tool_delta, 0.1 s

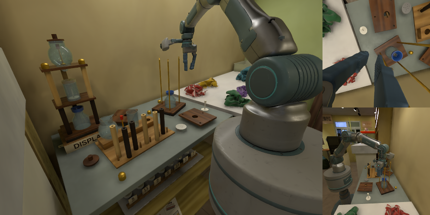R 161 178 1001, 0 99 -10, -99 -2 -15, 21. Base. Camera 453, -2 41 91, 100 6 0

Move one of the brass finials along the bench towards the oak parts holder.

R460512475488492539514 B500500500
